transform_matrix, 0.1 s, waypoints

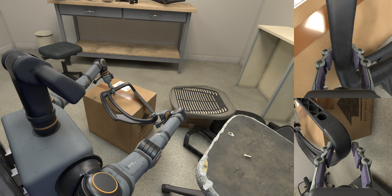R 631 136 424, -2 76 -65, 9 -64 -76, 42. L 578 518 450, 17 -37 -91, -34 -89 30, 36. Camera 13 -425 1166, 57 59 -57, 74 -67 5
right matrix: 0.996 0.090 -0.024 0.631 0.077 -0.644 0.761 0.136 0.054 -0.759 -0.648 0.424; gripper: 0.042
left matrix: 0.923 -0.344 0.171 0.578 -0.264 -0.891 -0.370 0.518 0.280 0.296 -0.913 0.450; gripper: 0.036

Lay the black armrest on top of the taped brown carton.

right matrix: 0.996 0.083 -0.031 0.630 0.078 -0.653 0.753 0.138 0.042 -0.753 -0.657 0.430; gripper: 0.033
left matrix: 0.926 -0.340 0.165 0.572 -0.255 -0.885 -0.390 0.518 0.279 0.319 -0.906 0.439; gripper: 0.027
